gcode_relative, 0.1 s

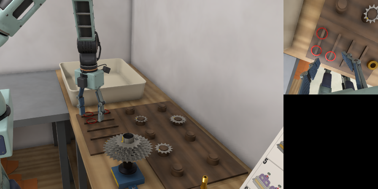R 370 216 52, 1 0 -100, 61 -79 1, 84. Base. Camera 171 -753 574, 36 84 -41, 93 -38 3

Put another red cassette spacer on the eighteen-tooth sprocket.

G91 G1 X0.0 Y1.0 Z-2.3 A0.0 B0.0 C0.0 S49.1
